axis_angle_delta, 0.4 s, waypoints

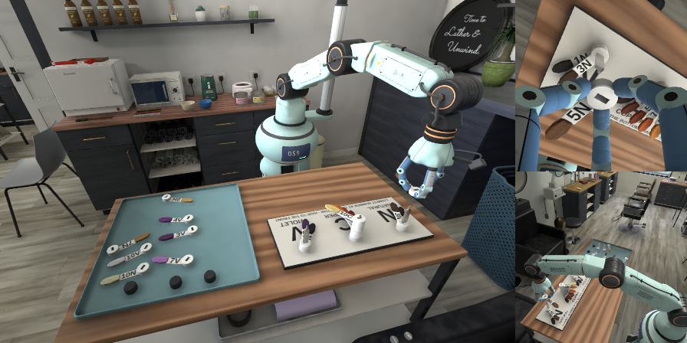R 664 124 162, 0 0 -100, 2 -100 0, 24, tips 0 -19 146, 17 11 145, -18 11 146. Base. Camera 1094 -394 567, -83 16 -53, 21 98 -3

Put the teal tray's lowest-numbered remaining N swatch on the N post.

position: -0.3 0.2 -5.6; rotation: -0.35 0.26 0.90 5.7; gripper: 1.0; thumb: 0.0 2.1 -1.1; index: -2.5 -1.7 -1.7; middle: 2.8 -1.8 -2.1
base: 0.0 0.0 0.0
